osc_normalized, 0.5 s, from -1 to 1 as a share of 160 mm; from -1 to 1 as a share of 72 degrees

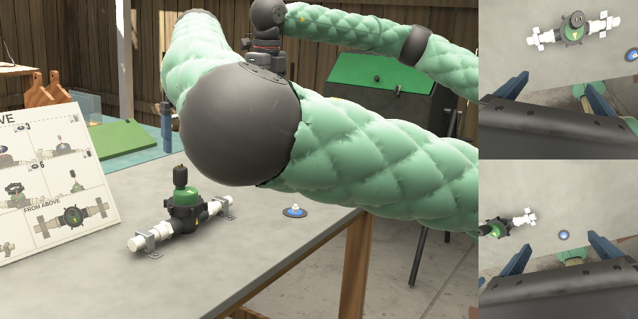R 754 57 268, 0 0 -100, 0 -100 0, 110. L 686 371 238, 0 0 -100, -37 -93 0, 110. Camera 18 1082 511, 59 -75 -30, -78 -63 3

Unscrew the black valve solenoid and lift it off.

[0.021, -0.184, 0.000, 0.000, 0.000, -0.033, -1.00, 0.136, -0.234, 0.002, 0.000, 0.000, -0.044, -1.00]
